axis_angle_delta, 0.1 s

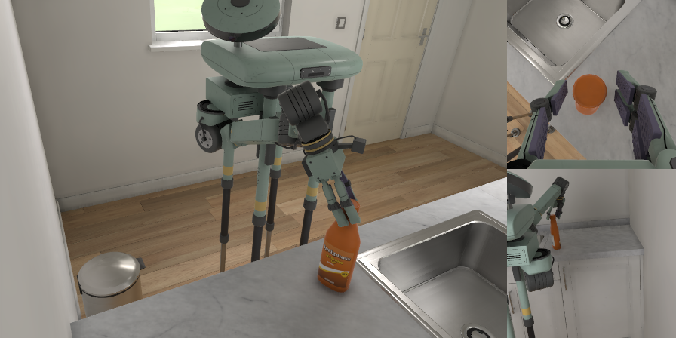R 221 668 219, -36 41 -84, 74 67 0, 62. Camera 747 1144 679, -45 -75 -49, -87 48 7

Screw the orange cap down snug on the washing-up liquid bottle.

position: 0.0 0.0 0.0; rotation: 0.96 -0.23 0.16 0.1; gripper: 5.6
